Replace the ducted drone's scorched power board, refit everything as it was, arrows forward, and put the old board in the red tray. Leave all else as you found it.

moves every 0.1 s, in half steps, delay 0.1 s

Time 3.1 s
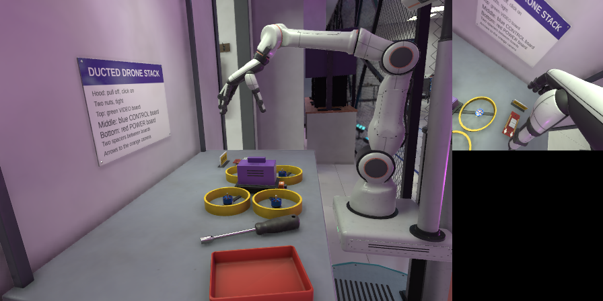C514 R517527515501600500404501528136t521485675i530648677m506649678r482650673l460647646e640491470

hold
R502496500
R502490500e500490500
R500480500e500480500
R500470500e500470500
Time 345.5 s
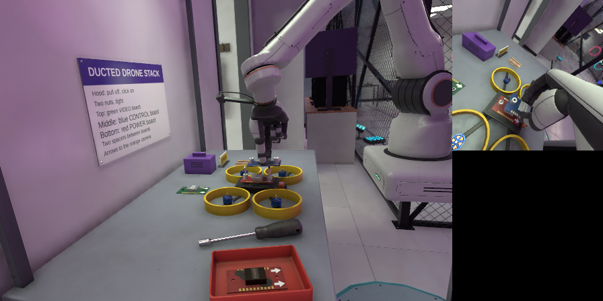C514 R527559454501600503525497597027t521543677i533591678m509591678r486561580l469559572e605435433

R482500508
R480502508
R482502507
R491504504
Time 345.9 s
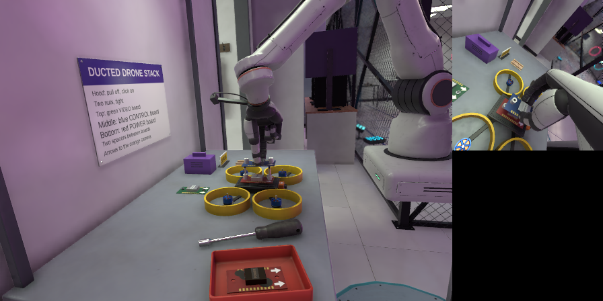C514 R523560455501600503525497597027t521543677i533591678m509591678r486561580l469559572e601437433

R497504504
R500504502502500502500
R502504500
R504504501
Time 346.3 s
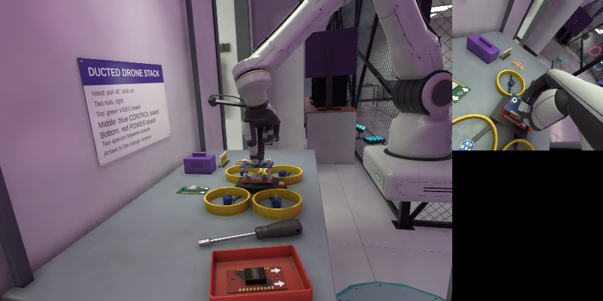C514 R522561455501600504525496597027t521543677i533591678m509591678r486561580l469559572e600437433

R504504501
R502504500
Rt500513497i499494498
hold
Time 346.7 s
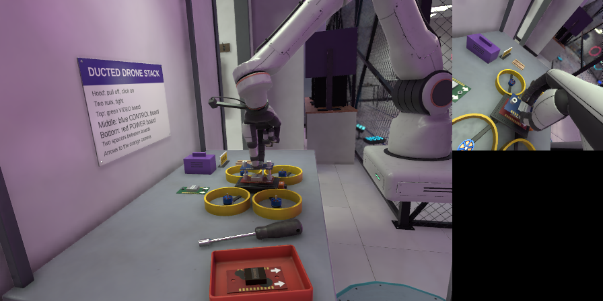C514 R522562455501600504525496597027t521543677i533591678m509591678r486561580l469559572e600437433

hold
R504498503499500504500
R504500503497500505500
R504502501
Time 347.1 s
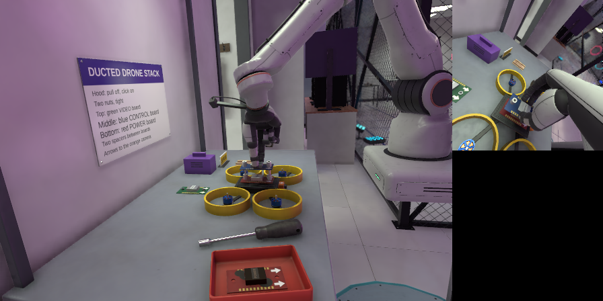C514 R522562455498600503525498597027t521543677i533590678m509590678r486561580l469559572e601437433

R504504501500500502500
R502504500
R502502502
R502500502
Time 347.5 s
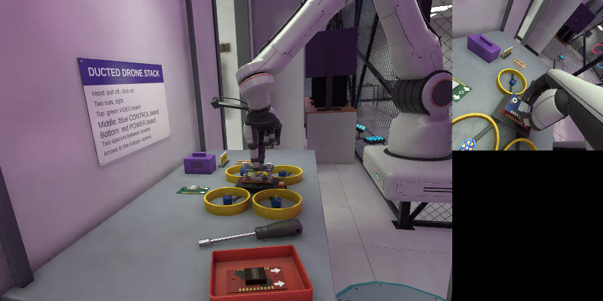C514 R522563455498600503525498597027t521543677i533591678m509590678r486561580l469559572e601437433

hold
hold
R502506500
R502514502
R502518502498502500500
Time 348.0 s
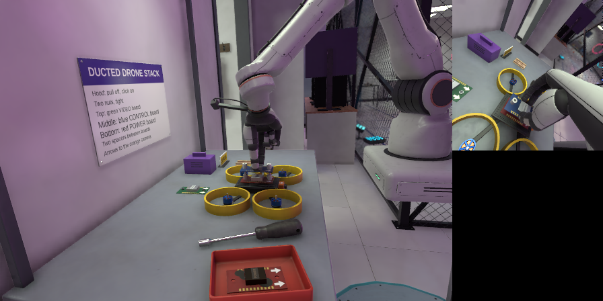C514 R522565455498600503525498597027t521543677i533590678m509590678r486561580l469559572e600438433

R502518502
R502512502
R504508503
hold
